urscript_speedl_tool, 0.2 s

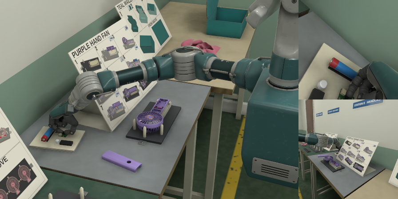R -273 776 1211, 3 100 7, -95 0 32, 0, tips 17 35 106, 19 56 108, 6 43 68, -10 41 61, -22 40 55. Base. Camera 783, 1 47 88, 100 -1 0

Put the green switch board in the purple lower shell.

speedl(in_tool([-0.005, -0.003, -0.027, 0.00, 0.00, 0.00]), a=5)
rq_move(255)
set_thumb([0.005, 0.004, -0.001])
set_index([0.000, 0.000, 0.000])
set_middle([0.000, 0.000, 0.000])
set_ring([0.000, 0.000, 0.000])
set_little([0.000, 0.000, 0.000])
set_base([0.000, 0.000, 0.00])
